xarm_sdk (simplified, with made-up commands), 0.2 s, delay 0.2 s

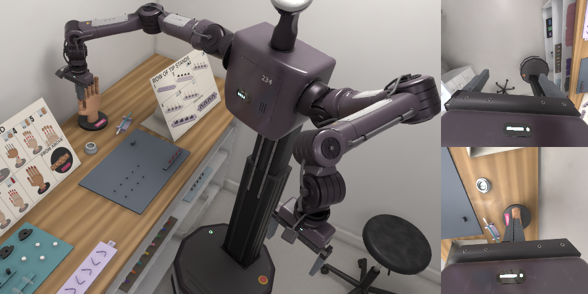R 333 -687 1021, 0 0 -100, 28 -96 0, 1. L 472 410 1325, 0 0 -100, 0 -100 0, 110. Base. Camera 1032 569 2064, -60 -44 -66, -69 71 15
right.set_servo_cartesian([333.1, -687.4, 1021.2, -179.8, -0.1, 16.3])
right.set_gripper_position(5)
left.set_servo_cartesian([472.3, 410.5, 1324.9, 180.0, 0.1, 0.0])
left.set_gripper_position(850)
base.move(0.0, 0.0, 0.0)

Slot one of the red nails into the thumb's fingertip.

right.set_servo_cartesian([334.3, -686.6, 1021.0, -179.8, 0.0, 16.3])
right.set_gripper_position(136)
left.set_servo_cartesian([472.5, 410.4, 1324.8, 179.9, 0.0, 0.0])
